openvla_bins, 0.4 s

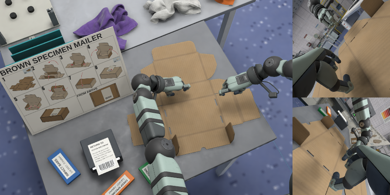R 306 -11 1318, -18 42 89, -97 9 -24, 23, tips 13 15 90, 13 64 91, 5 37 62, -8 34 56. L 130 -19 1382, 32 30 90, -91 35 21, 22, tips 13 -15 90, 13 -63 92, 5 -37 62, -8 -34 55. Base. Camera 1287, -2 -40 -92

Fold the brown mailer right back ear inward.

137 96 182 129 132 126 72 128 128 128 128 128 128 128 128 128 128 128 128 128 128 128 128 128 128 71 128 128 128 128 128 128 128 128 128 128 128 128 128 128 128
